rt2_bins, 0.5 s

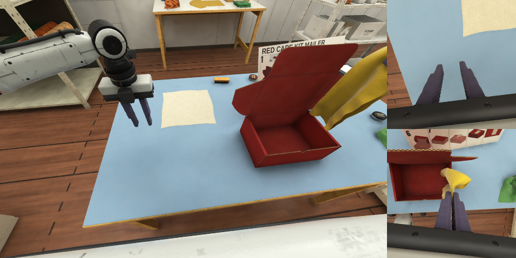R 410 -485 338, 10 -8 -99, -13 -99 6, 4. L 490 138 113, 0 0 -100, 4 -100 0, 36. Base. Head -6 52. Camera 145 -7 488, 62 -6 -78, -10 -100 0

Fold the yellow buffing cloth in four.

0 129 94 113 128 128 128 253 128 128 128 128 128 128 183 128 128 128 128 128
